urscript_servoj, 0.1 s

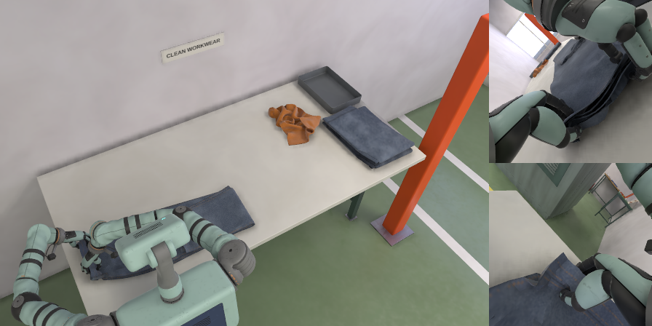R joints 86 10 -69 70 100 -72 4, 463 169 14, 0 -14 -99, 1 99 -14, 7, tips 13 33 102, 18 52 104, 3 54 104. L joints 67 49 -51 65 138 -83 -50, 586 176 14, 0 -14 -99, 0 99 -14, 8, tips 15 -34 102, 18 -53 104, 3 -55 104. Torso joints 194. Base. Camera -500 142 1554, 55 -36 -75, -52 -85 3
servoj([1.5067, 0.1671, -1.2032, 1.2189, 1.7430, -1.2579, 0.0755]) # right
rq_move(232) # right
set_thumb([0.013, 0.033, 0.102]) # right
set_index([0.018, 0.052, 0.104]) # right
set_middle([0.003, 0.054, 0.104]) # right
servoj([1.1684, 0.8471, -0.8860, 1.1318, 2.4085, -1.4489, -0.8682]) # left
rq_move(231) # left
set_thumb([0.015, -0.034, 0.102]) # left
set_index([0.018, -0.053, 0.104]) # left
set_middle([0.003, -0.055, 0.104]) # left
set_torso([0.194])
set_base([0.000, 0.000, 0.0000])

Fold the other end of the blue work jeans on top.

servoj([1.5006, 0.1747, -1.2044, 1.2262, 1.7420, -1.2575, 0.0737]) # right
rq_move(255) # right
set_thumb([0.015, 0.042, 0.099]) # right
set_index([0.017, 0.044, 0.101]) # right
set_middle([0.004, 0.050, 0.103]) # right
servoj([1.1691, 0.8388, -0.8900, 1.1268, 2.4015, -1.4457, -0.8683]) # left
rq_move(255) # left
set_thumb([0.014, -0.043, 0.099]) # left
set_index([0.017, -0.045, 0.102]) # left
set_middle([0.004, -0.052, 0.103]) # left
set_base([0.000, 0.000, -0.0001])
